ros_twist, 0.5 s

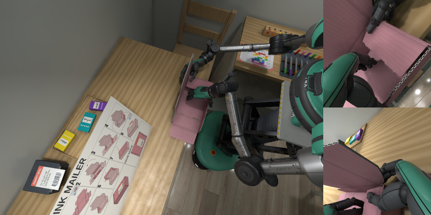R 479 -68 860, -16 97 -20, 95 9 -30, 25, tips 21 34 124, 23 79 125, 7 69 126, -10 41 65, -21 40 58. L 382 18 835, -17 13 -98, -95 25 20, 96, tips 15 15 122, 21 -106 124, 4 -106 125, -13 -107 122, -28 -104 102. Base. Camera 472 417 1570, 11 -36 -93, -93 -36 2

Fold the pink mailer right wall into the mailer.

right_twist: {linear: {x: 0.002, y: 0.001, z: -0.004}, angular: {x: 0.00, y: 0.00, z: 0.00}}
right_gripper: {position: 0.024}
right_thumb: {thumb_x: 0.000, thumb_y: 0.000, thumb_z: 0.000}
right_index: {index_x: 0.000, index_y: 0.000, index_z: 0.000}
right_middle: {middle_x: 0.000, middle_y: 0.000, middle_z: 0.000}
right_ring: {ring_x: 0.000, ring_y: 0.000, ring_z: 0.000}
right_little: {little_x: 0.000, little_y: 0.000, little_z: 0.000}
left_twist: {linear: {x: -0.021, y: -0.001, z: 0.124}, angular: {x: 0.03, y: -0.01, z: -0.21}}
left_gripper: {position: 0.096}
left_thumb: {thumb_x: 0.000, thumb_y: 0.000, thumb_z: 0.001}
left_index: {index_x: 0.000, index_y: 0.000, index_z: 0.000}
left_middle: {middle_x: 0.000, middle_y: 0.000, middle_z: 0.000}
left_ring: {ring_x: 0.000, ring_y: 0.000, ring_z: 0.000}
left_little: {little_x: 0.000, little_y: 0.000, little_z: 0.000}
cmd_vel: {linear: {x: 0.000, y: 0.000}, angular: {z: 0.000}}
